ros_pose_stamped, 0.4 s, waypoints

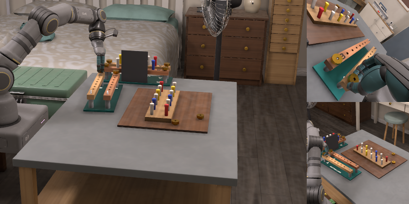R 348 336 82, 1 1 -100, 25 -97 0, 19, tips 14 22 105, 17 56 105, 3 53 105. Base. Camera 834 -1588 662, -13 93 -34, 99 15 2
pose: {position: {x: 0.3484, y: 0.3364, z: 0.0820}, orientation: {x: -0.992, y: -0.128, z: -0.003, w: 0.003}}
gripper: {position: 0.0191}
thumb: {thumb_x: 0.0141, thumb_y: 0.0224, thumb_z: 0.1046}
index: {index_x: 0.0168, index_y: 0.0557, index_z: 0.1049}
middle: {middle_x: 0.0031, middle_y: 0.0527, middle_z: 0.1051}
base: {forward: 0.0000, left: 0.0000, turn_left: 0.000}

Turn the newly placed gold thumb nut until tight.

pose: {position: {x: 0.3494, y: 0.3366, z: 0.0825}, orientation: {x: -0.825, y: -0.565, z: -0.002, w: 0.000}}
gripper: {position: 0.0260}
thumb: {thumb_x: 0.0141, thumb_y: 0.0201, thumb_z: 0.1047}
index: {index_x: 0.0168, index_y: 0.0586, index_z: 0.1049}
middle: {middle_x: 0.0031, middle_y: 0.0565, middle_z: 0.1052}
base: {forward: -0.0001, left: 0.0000, turn_left: 0.000}
